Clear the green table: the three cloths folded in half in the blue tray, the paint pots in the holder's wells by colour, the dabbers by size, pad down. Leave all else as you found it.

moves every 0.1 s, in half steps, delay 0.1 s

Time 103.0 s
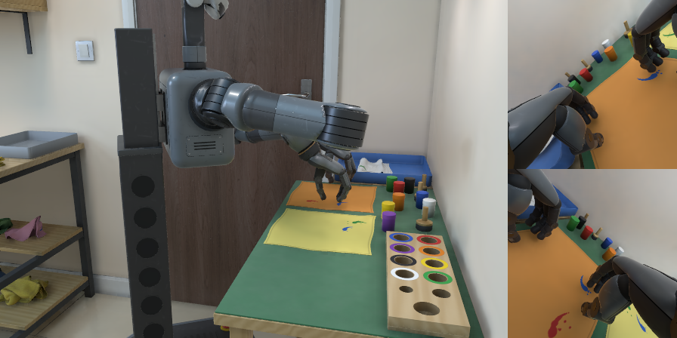C515 R558606575503600500599497489028t517525623i526569625m506569625r485570621e550541492 L571606616503600500405503532028t517475623i526430625m506431624r485430621e482578685

R498512499 L499510502
R498510499499500502500 L500510500
R500508500 L500508500
R500508500 L500506500
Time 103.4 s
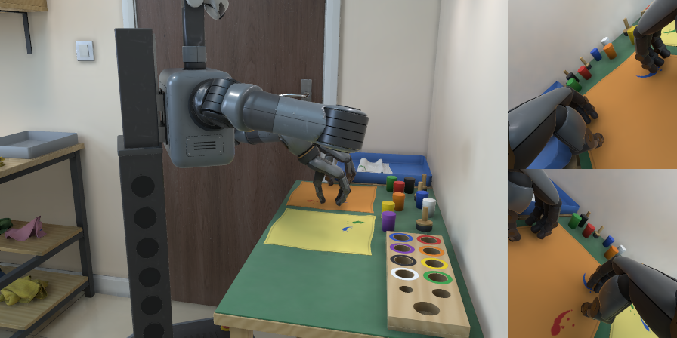C515 R558609575503600499599497489028t517525624i525569625m506569625r485570621e550542493 L571608616503600499405503531027t517475623i525431625m506431624r485431621e481578685

R499506502 L500504500
L500504500
R500508500
L502506501
Rt501501501i500499500m500498500r500498500 Lt500499500i500501500m500502500r500501500
Rt501505499i500496499r501493500 Lt501496500i500502500m500501500r500505500
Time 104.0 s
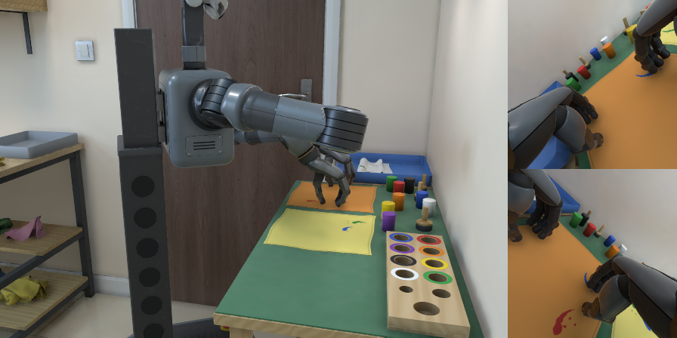C515 R557610575503600499599497489027t516526623i525569625m506569625r485570621e551543493 L571609616503600499405503531027t517475623i525431625m506431624r485431621e481579684

Rt502511497i499492498m500496499 Lt501490498i500505499m500502499
Rt503520494i499488497m500494498r500495500 Lt502482495i499510497m500504498r500504500
Rt503523493i499488497m500494498 Lt502480494i499510497m500505498r500503500
Rt502520493i499490497m500494498r500498500 Lt502481493i499510497m500506499
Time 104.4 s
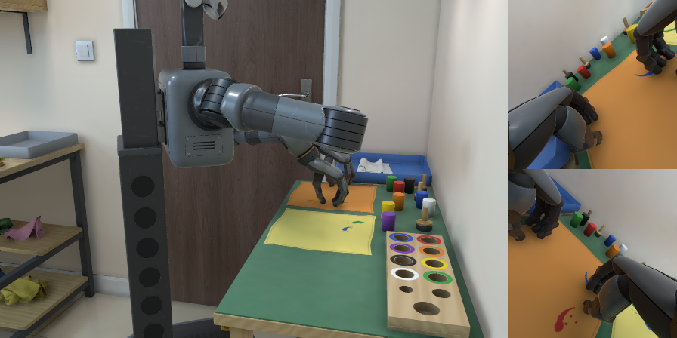C515 R557610575502600499599498489013t517534621i525561623m506565624r486563621e551543493 L570609616503600499405503531015t517467622i525437623m506434623r486436621e481579684

Rt501510497m500495499r500497500 Lt502484494i499509497m500506499r500502500
Rt501505499i500495499r500496500 L497500501t501489496m500506499r500502500
Rt499485506i500506503m500503503r500501500 Lt501490496i499509497m500506499r500503500
Rm500503503 Lt501492497i499509498r500504500
